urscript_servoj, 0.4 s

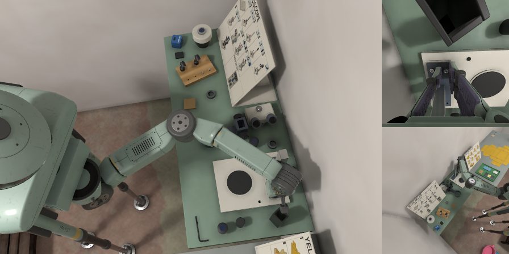R joints -48 100 94 73 83 93 48, 822 145 53, -3 9 -100, -95 -30 1, 16. Torso joints 599. Base. Camera 708 -187 1295, -18 39 -90, 97 21 -10
servoj([-0.8444, 1.7423, 1.6373, 1.2806, 1.4514, 1.6234, 0.8419])
rq_move(221)
set_torso([0.599])
set_base([0.000, 0.000, 0.0000])

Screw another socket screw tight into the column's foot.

servoj([-0.8517, 1.7657, 1.6650, 1.2946, 1.4239, 1.5980, 0.0074])
set_base([0.000, 0.000, -0.0003])
